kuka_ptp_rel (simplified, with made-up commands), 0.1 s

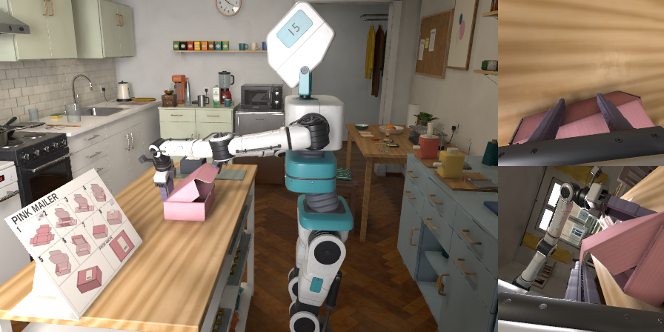R joints 23 43 -30 89 137 -69 -17, 443 -93 159, 0 100 0, 29 0 -96, 2. L joints 80 1 -87 32 100 -73 27, 619 3 42, 0 -34 -94, -1 -94 34, 70. Torso joints 405. Base. Camera 163 1542 640, 8 -96 -28, -100 -8 0

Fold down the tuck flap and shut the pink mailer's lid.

R: PTP_REL {A1 -0.63, A2 -1.79, A3 1.60, A4 -1.50, A5 -1.91, A6 -1.35, A7 -10.09}
R: GRIP(0.0)
L: PTP_REL {A1 -0.05, A2 -0.01, A3 -0.02, A4 0.02, A5 -0.02, A6 0.06, A7 0.01}
